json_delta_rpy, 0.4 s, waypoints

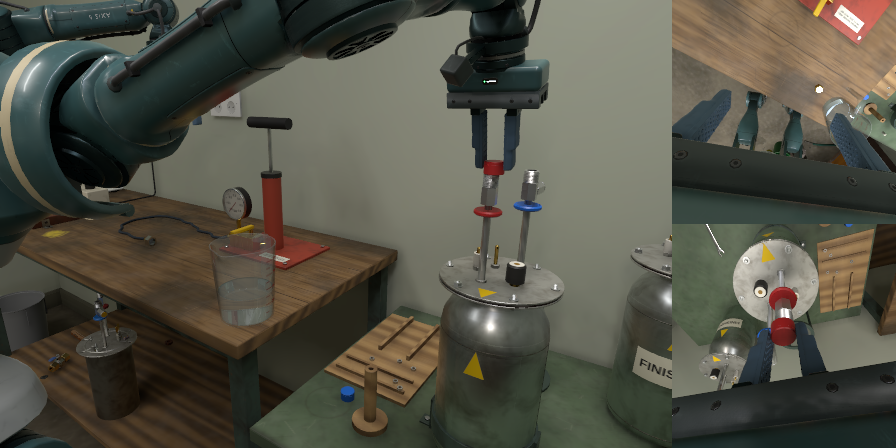R 310 -622 1143, 22 -8 -97, 29 96 -2, 26. L 484 27 1175, 0 0 -100, 0 -100 0, 110. Base. Camera -317 -609 1231, 91 31 -29, 32 -95 0

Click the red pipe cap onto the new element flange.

{"right": {"position": {"x": 0.7, "y": 2.9, "z": -10.7}, "rotation": {"roll": 0.1, "pitch": 0.0, "yaw": 0.1}, "grip": 0.00}, "left": {"position": {"x": 0.1, "y": -0.3, "z": 0.0}}}
